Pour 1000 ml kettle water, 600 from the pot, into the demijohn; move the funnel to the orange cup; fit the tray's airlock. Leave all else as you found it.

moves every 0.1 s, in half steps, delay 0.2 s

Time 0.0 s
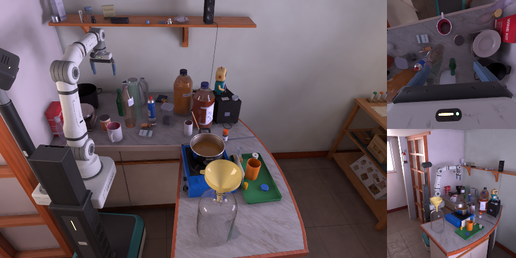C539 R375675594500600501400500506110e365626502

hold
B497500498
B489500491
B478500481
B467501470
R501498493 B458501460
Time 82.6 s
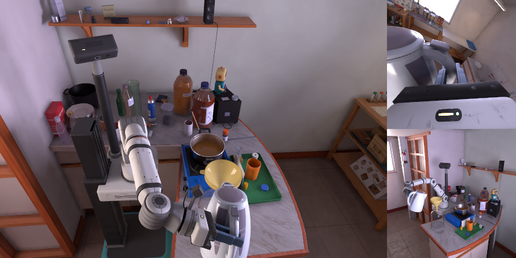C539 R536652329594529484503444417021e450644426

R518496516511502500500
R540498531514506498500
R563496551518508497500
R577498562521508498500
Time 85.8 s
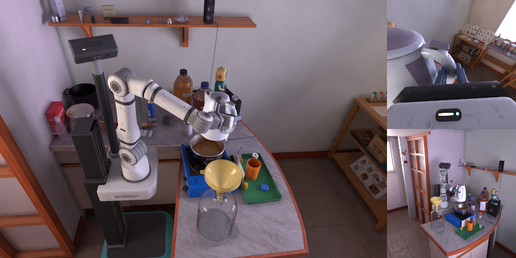C539 R554662483568532566573476436021e431625482

R444504612504466505500
R444504612504466505500
R444504612504468505500
R446504611504468505500
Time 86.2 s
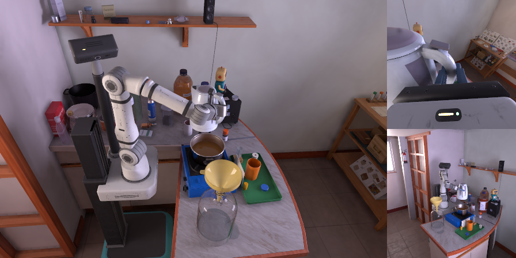C539 R543664506553531579585475453021e425625483

R444502612504468505500
R443504610502468506500
R445504609502468506500
R445504609502468506500
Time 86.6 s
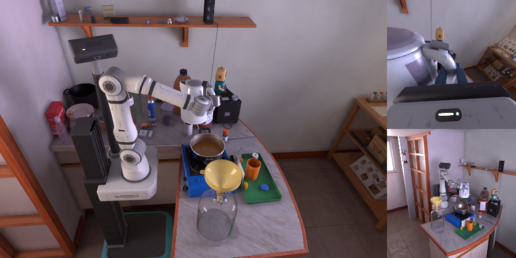C539 R532666529535531588593474473021e422625482

R445506609503470507500
R444506607503470507500
R444506607502472506500
R446506606502474506500
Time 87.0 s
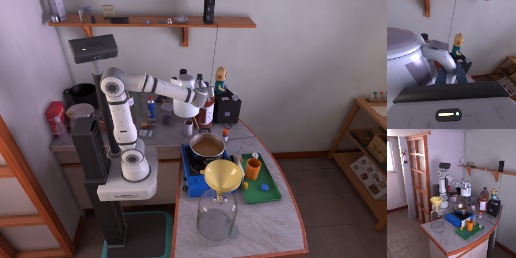C539 R521668552516531594596475492021e424625480

R445506604501476506500
R443508605501476506500
R443508605501478506500
R445508604501480506500
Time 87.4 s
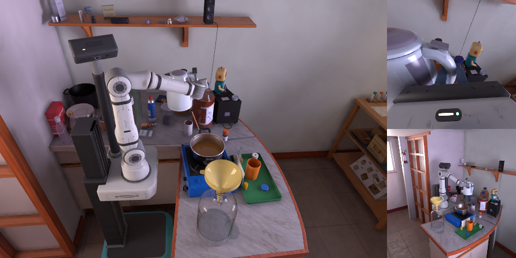C539 R510670573500531595596474509021e429625481

R445508604501480506500
R444510603501482506500
R444510603501484506500
R444508603501484506500
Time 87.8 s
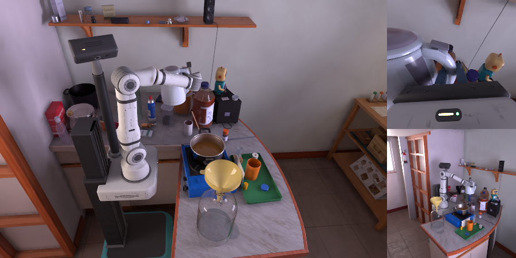C539 R499672595488532594594473521021e437625486

R444510603501486506500
R447512604499488507500
R446512602499488507500
R444510603499486507500
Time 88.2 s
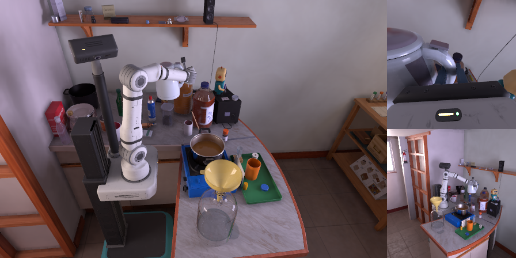C539 R488675617479532593592473530021e443627495

R443512601501486506500
R443512601501488506500
R440514598499490507500
R437516595499490507500
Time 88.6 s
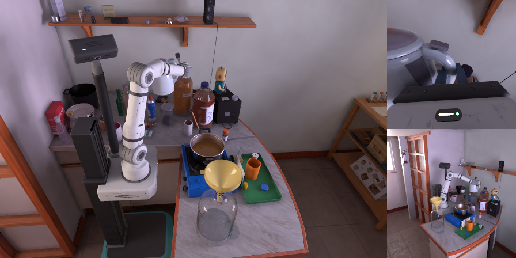C539 R476678638471531591589473538021e448630509

R431520593499490507500
R430522589498490505500
R426524586499490507500
R427528582499490507500
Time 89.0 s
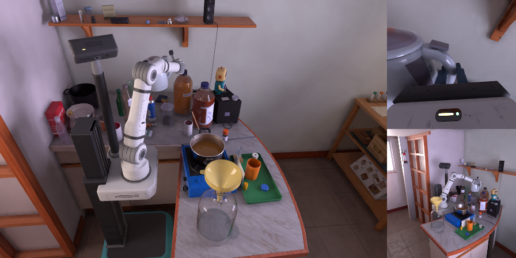C539 R463683657465532588586473543021e449636524

R425540578499492507500
R426548571498492505500
R426560560498492505500
R431566552
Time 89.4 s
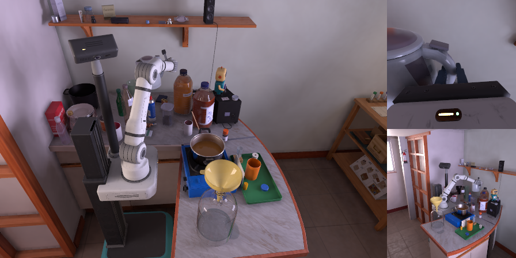C539 R448692674460532586583473548021e447644538

R433576542499494507500
R435580537
R437586531498494505500
R437586530
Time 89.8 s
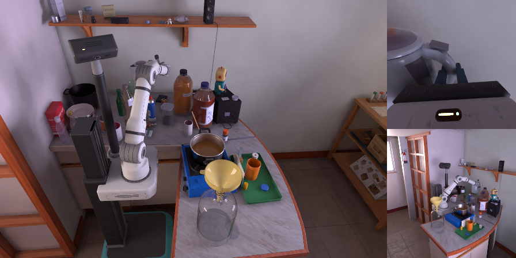C539 R434707684457531585582473551021e444653550

R440582528498496505500
R443576525497496508500
R454562520
R465546515
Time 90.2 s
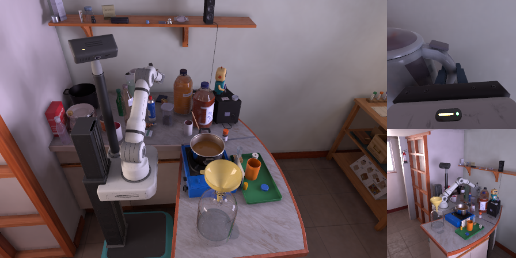C539 R421725691455532584580473553021e440663560

R481524506498498505500
hold
hold
hold
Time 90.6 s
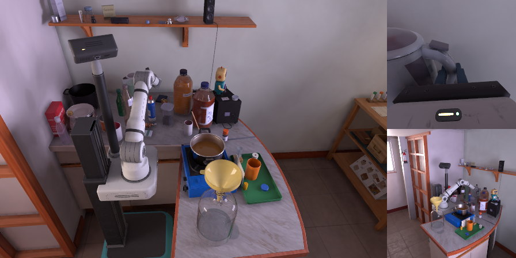C539 R416732693454532583580473554021e438668564

R500494496495500509500
hold
R500494496495500509500
R500494496495500509500
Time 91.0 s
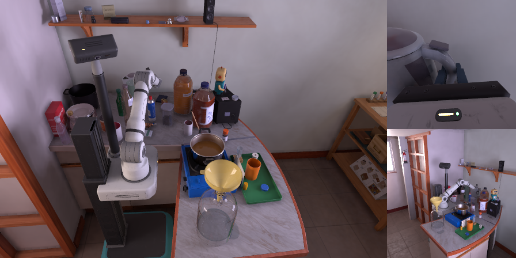C539 R417732693454532583580475555021e438668564

hold
hold
hold
R498494496496500506500
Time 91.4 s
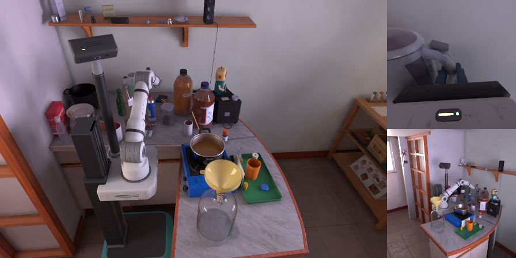C539 R417732693453532582580476555021e438668564

R498504496
R500518496497500508500
R500532496496500511500
R502532495
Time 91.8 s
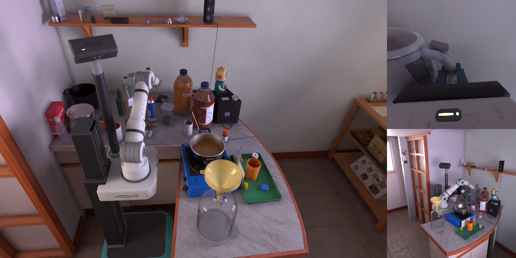C539 R417734693453532582580477555021e438669564

R500526496497500508500
R499520494
R498514496
R500512496
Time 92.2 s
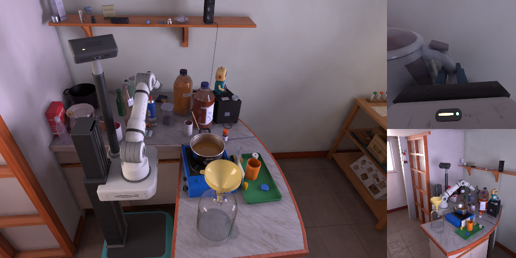C539 R417741693452532582581478555021e439672567

R500506496
R500504496
hold
hold
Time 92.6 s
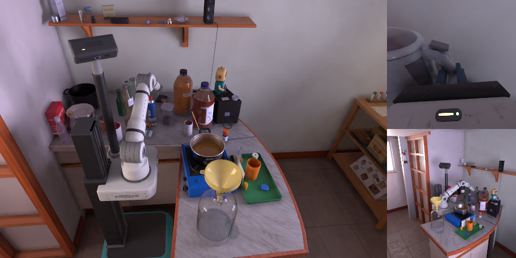C539 R417743693452531582581479555021e439674567

hold
hold
R499502498502500499513
hold
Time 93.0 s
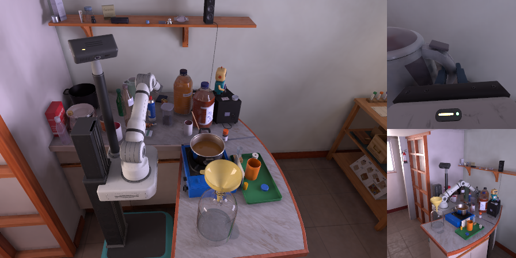C539 R417743692452531582581479555021e439673567

R500502500498500501500
hold
R500500500
hold
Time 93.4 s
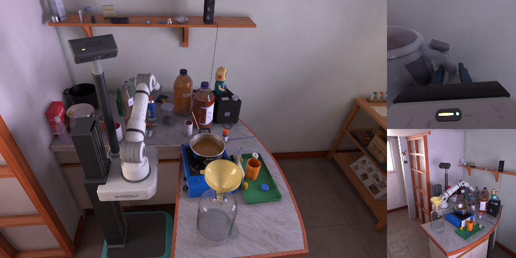C539 R417743692452531582580478555034e439674567

hold
hold
hold
R503502497
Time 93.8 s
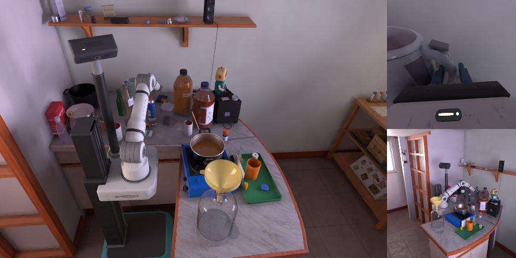C539 R417743692452531582581479555034e439674567

hold
hold
hold
R508488483
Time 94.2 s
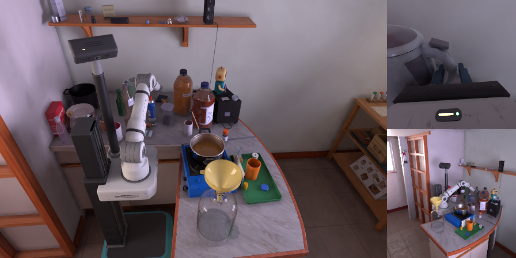C539 R417743692452531582581479555034e439674567

R518478466
R525466457
R522460460
R520444465
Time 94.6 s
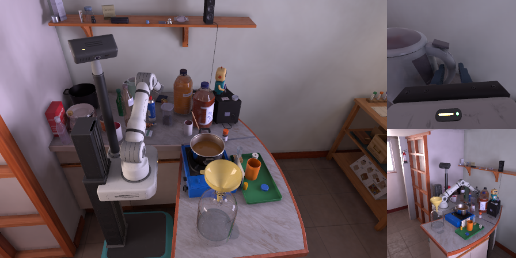C539 R420740686452531582581478555034e440668563

R521424467
R520406465
R521402463499500498487
R527412447496498495500
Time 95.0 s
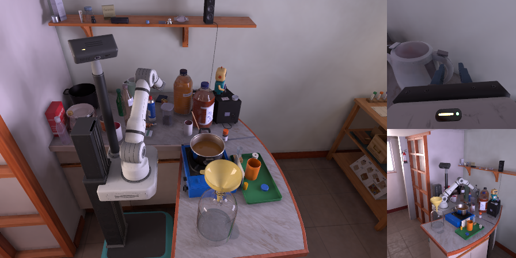C539 R424725679452531582581478555034e442657554

R538430427492494492500
R546454410491490489500
R549474402488488488500
R550484398487488486500
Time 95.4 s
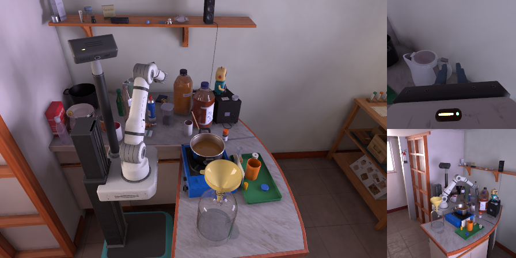C539 R431711665451537579578477559021e444644540

R551484395487486484500
R552484394487486484500
R552484394487486484500
R551486395487488484500
